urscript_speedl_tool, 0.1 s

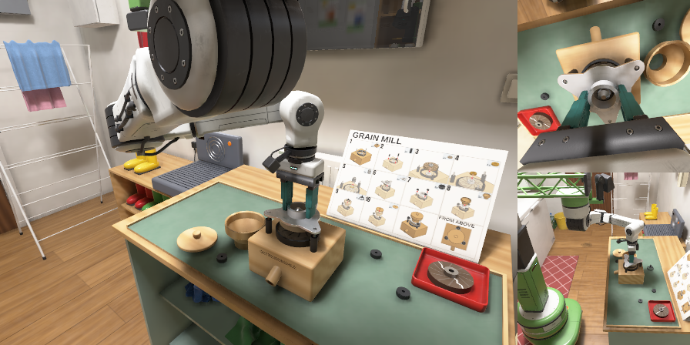R 85 336 587, 0 100 0, -79 0 62, 52. Camera 516, -1 38 92, 100 3 0

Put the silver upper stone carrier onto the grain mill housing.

speedl(in_tool([0.004, 0.000, 0.020, 0.00, 0.00, 0.00]), a=5)
rq_move(138)
